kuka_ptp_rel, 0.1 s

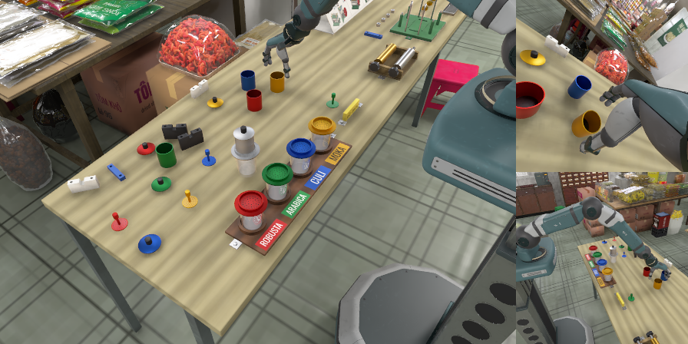R joints 12 65 76 1 0, 740 -128 87, 1 0 -100, 98 -21 1, 85, tips 15 -3 124, 24 97 125, 6 97 126. Torso joints 771. Base. Camera -3 754 775, 49 -50 -71, -75 -66 -5

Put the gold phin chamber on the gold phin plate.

PTP_REL {A1 0.01, A2 0.04, A3 -0.06, A4 0.03, A5 0.00}
GRIP(84.8)
